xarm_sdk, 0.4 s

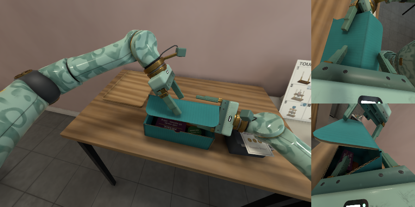R 549 -46 132, 21 97 -8, 67 -8 74, 86. L 521 21 180, -13 -62 -78, -99 2 15, 90. Base. Head 14 42. Camera 202 20 456, 72 18 -67, 24 -97 0
right.set_servo_cartesian([549.3, -46.1, 132.1, 96.4, -42.1, 163.7])
right.set_gripper_position(668)
left.set_servo_cartesian([520.7, 20.9, 180.4, 169.3, -37.8, -84.9])
left.set_gripper_position(693)
base.move(0.0, 0.0, 0.0)
head.move(14.0, 42.1)

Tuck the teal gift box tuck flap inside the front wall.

right.set_servo_cartesian([535.9, -93.4, 141.0, 96.2, -42.2, 163.8])
left.set_servo_cartesian([520.6, 20.7, 179.8, 169.2, -37.7, -84.8])
left.set_gripper_position(692)
base.move(0.0, 0.1, 0.0)
head.move(14.1, 42.2)
